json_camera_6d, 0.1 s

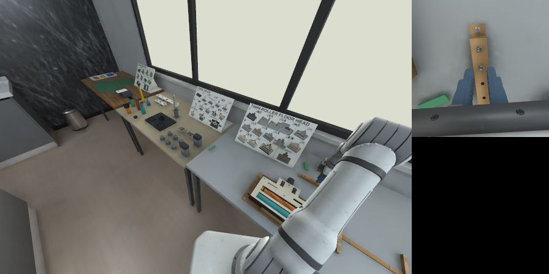R 635 236 765, 1 75 66, -67 49 -55, 18. Base. Camera 735, 0 -75 -66
{"arm": {"position": [0.635, 0.236, 0.765], "rotation": [0.740, 0.440, -0.509, -0.673, 0.491, -0.553], "gripper": 0.018}, "base": [0.000, 0.000, 0.000]}

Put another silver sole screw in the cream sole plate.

{"arm": {"position": [0.635, 0.246, 0.774], "rotation": [0.740, 0.440, -0.509, -0.673, 0.491, -0.554], "gripper": 0.018}, "base": [0.000, 0.000, 0.000]}
